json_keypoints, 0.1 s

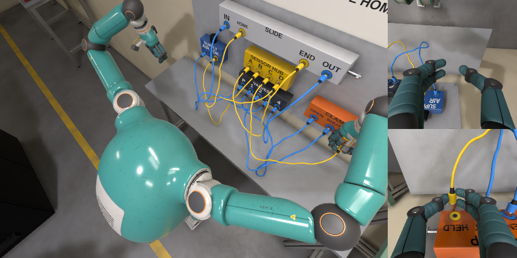R 503 -440 980, 5 -1 -100, -1 100 -1, 9, tips 0 -14 145, 12 13 146, -12 13 146. L 341 329 1057, 13 0 -99, 0 100 0, 25, tips 0 22 145, 12 -20 146, -12 -21 146. Base. Camera 11 -368 1675, 26 44 -86, 72 -68 -13
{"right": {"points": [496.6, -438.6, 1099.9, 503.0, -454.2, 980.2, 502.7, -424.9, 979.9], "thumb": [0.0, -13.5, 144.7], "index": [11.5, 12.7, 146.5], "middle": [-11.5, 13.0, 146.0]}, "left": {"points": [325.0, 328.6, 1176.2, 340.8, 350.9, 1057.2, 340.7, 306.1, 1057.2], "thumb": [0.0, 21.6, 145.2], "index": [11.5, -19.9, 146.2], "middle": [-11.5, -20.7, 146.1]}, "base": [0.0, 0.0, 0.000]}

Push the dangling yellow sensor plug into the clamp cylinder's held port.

{"right": {"points": [502.0, -439.1, 1097.4, 509.7, -450.0, 977.7, 509.6, -430.0, 977.6], "thumb": [0.0, 7.4, 133.8], "index": [11.5, -6.3, 137.5], "middle": [-11.5, -3.2, 139.0]}, "left": {"points": [324.7, 328.6, 1176.2, 340.6, 350.9, 1057.3, 340.4, 306.0, 1057.3], "thumb": [0.0, 21.2, 145.2], "index": [11.5, -19.8, 146.1], "middle": [-11.5, -20.9, 146.1]}}
